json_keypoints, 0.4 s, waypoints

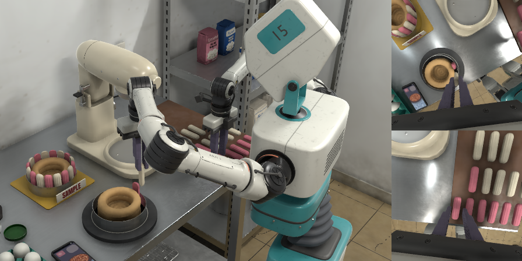R 341 -101 56, 0 0 -100, -22 -97 0, 32. L 437 229 179, 0 0 -100, -55 -84 0, 12. Camera -344 1414 1204, 38 -75 -54, -88 -47 3
{"right": {"points": [341.5, -100.4, 176.4, 346.9, -75.1, 56.4, 335.2, -126.2, 56.5]}, "left": {"points": [437.9, 229.2, 299.5, 428.8, 216.2, 179.5, 446.2, 242.7, 179.5]}}

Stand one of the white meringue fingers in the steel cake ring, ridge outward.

{"right": {"points": [341.0, -99.7, 163.9, 346.4, -74.3, 43.9, 334.7, -125.4, 44.0]}, "left": {"points": [437.8, 229.8, 270.1, 428.9, 217.0, 150.1, 445.8, 242.9, 150.1]}}
